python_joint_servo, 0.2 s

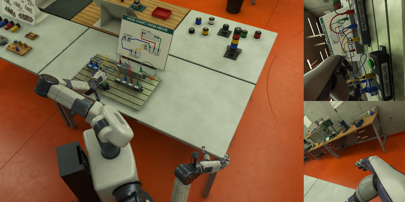R joints 22 9 -21 140 0 -89 95, 520 -81 235, 58 71 -38, 76 -65 -5, 96, tips 15 -12 123, 21 106 124, 4 106 125, -13 107 122, -28 104 102. L joints 62 143 -113 120 -30 -36 71, 93 751 112, -17 85 -49, -97 -22 -5, 28, tips 16 -17 107, 16 -77 108, 6 -44 74, -10 -40 66, -21 -40 59. Torso joints 628. Base. Camera 77 -557 1400, 18 60 -78, 94 -33 -4
right.servo_j([0.383, 0.158, -0.366, 2.447, 0.002, -1.549, 1.661])
right.gripper.move(0.096)
right.move_thumb(0.015, -0.012, 0.123)
right.move_index(0.021, 0.106, 0.124)
right.move_middle(0.004, 0.106, 0.125)
right.move_ring(-0.013, 0.107, 0.122)
right.move_little(-0.028, 0.104, 0.102)
left.servo_j([1.081, 2.500, -1.976, 2.099, -0.517, -0.631, 1.238])
left.gripper.move(0.028)
left.move_thumb(0.016, -0.017, 0.107)
left.move_index(0.016, -0.077, 0.108)
left.move_middle(0.006, -0.044, 0.074)
left.move_ring(-0.010, -0.040, 0.066)
left.move_little(-0.021, -0.040, 0.059)
torso.move(0.628)
base.move(0.000, 0.000, 0.000)

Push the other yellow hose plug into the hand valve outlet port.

right.servo_j([0.387, 0.156, -0.367, 2.445, 0.001, -1.552, 1.661])
left.servo_j([0.931, 2.563, -1.896, 2.170, -0.529, -0.630, 1.344])
left.move_thumb(0.015, -0.017, 0.107)
left.move_index(0.017, -0.078, 0.108)
left.move_ring(-0.010, -0.040, 0.065)
left.move_little(-0.021, -0.039, 0.060)
